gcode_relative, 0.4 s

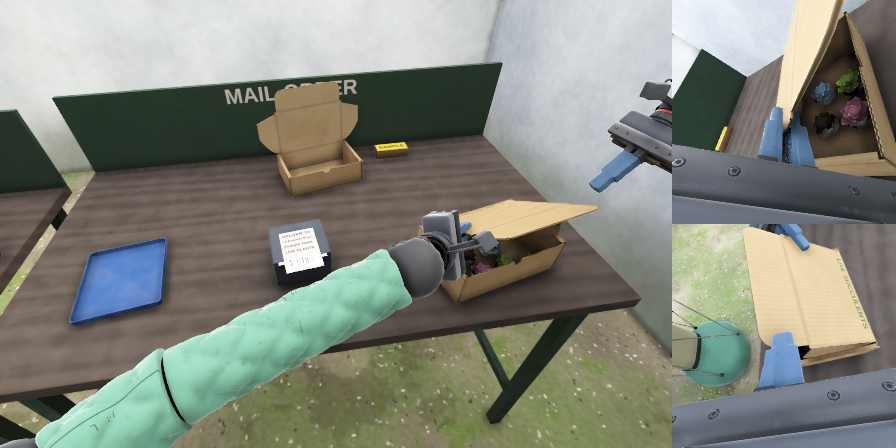R 699 -200 1051, -7 69 -72, 99 11 1, 0. L 731 18 960, 56 -77 -32, -54 -5 -84, 5. Base. Camera 313 349 1416, 73 -14 -67, -22 -98 -3

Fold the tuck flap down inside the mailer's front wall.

T1 G91 G1 X-16.6 Y114.0 Z4.1 A-15.9 B-2.0 C1.6 S0.4
T2 G91 G1 X0.4 Y1.0 Z-0.3 A0.0 B0.0 C0.0 S0.3
